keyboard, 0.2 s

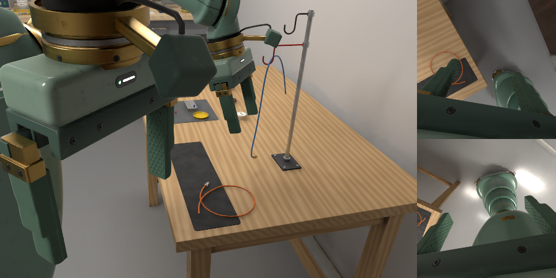R -70 191 236, 0 100 0, -52 0 -85, 110. L 78 307 632, 30 94 -15, -44 0 -90, 81. Base. Camera 635, 2 49 87, 100 -4 0

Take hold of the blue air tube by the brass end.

L> d5 f32 w32 k2 q4 l5 x6
